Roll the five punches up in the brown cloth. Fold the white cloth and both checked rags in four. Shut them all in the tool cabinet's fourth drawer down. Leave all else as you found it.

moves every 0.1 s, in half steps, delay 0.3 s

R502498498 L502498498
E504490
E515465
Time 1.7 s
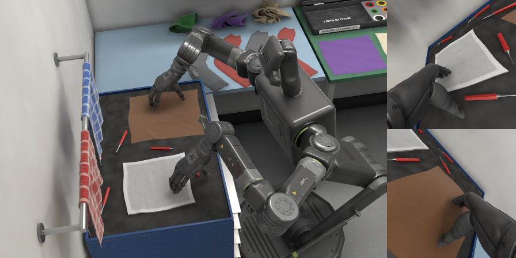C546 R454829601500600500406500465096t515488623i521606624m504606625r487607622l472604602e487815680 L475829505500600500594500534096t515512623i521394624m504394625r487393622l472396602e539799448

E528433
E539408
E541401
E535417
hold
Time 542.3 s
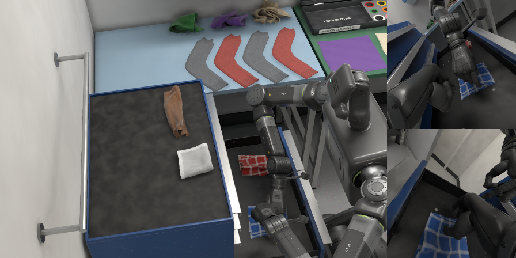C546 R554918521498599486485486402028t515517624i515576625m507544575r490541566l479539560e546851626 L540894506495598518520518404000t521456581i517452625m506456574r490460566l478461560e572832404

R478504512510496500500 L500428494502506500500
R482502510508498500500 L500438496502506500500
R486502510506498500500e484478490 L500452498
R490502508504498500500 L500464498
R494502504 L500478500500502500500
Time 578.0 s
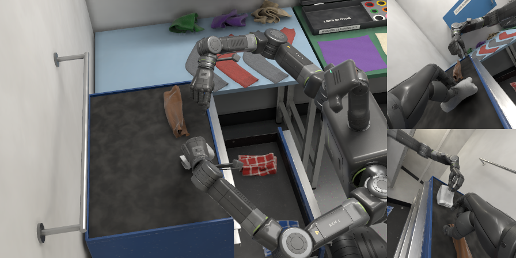C546 R490812571492593463480462410027t515518624i515576625m507544575r490541566l479539560e558803649 L483813520488585551520553417003t516463625i523444627m504446627r488453622l472451610e547810428

L545460511
L555476512500504500500
L561488513e514486479
L563494517498504500500
L565498517
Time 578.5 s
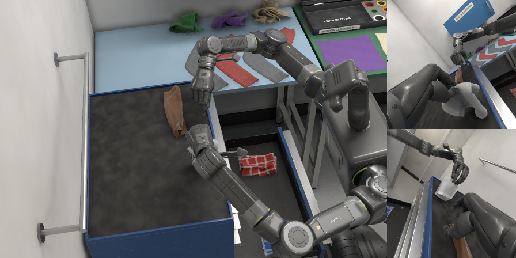C546 R490812571492592463480462410027t515518624i515576625m507544575r490541566l479539560e558803649 L488800523489584553517554418003t516463625i523444627m504446627r488453622l472451610e547804429

L563500517
L563500515500502500500
L563498513498504500500
L563498515e513482487
L563498515498504498500
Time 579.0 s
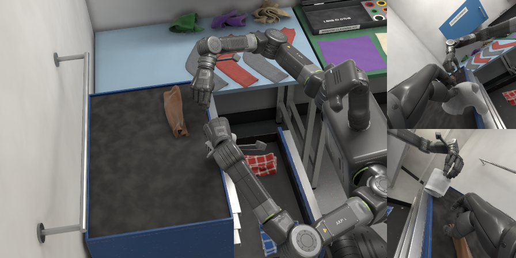C546 R490812571492592463480462410027t515518624i515576625m507544575r490541566l479539560e558803649 L503799527490585552515553417003t516463625i523444627m504446627r488453622l472451610e551802424

L565500515
L565500515
L565500515498502500500
L563500515e512476495
L561508517498504500500e512478493
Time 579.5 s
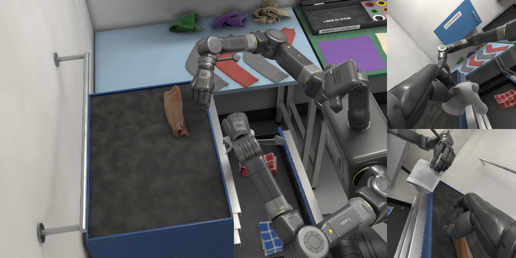C546 R490812571492592463480462410027t515518624i515576625m507544575r490541566l479539560e558803648 L518800531492586551514552415003t516463625i523444627m504446627r488453622l472451610e554798420

L555520518
L546534519
L531546518498502500500
L519554517
L511558515
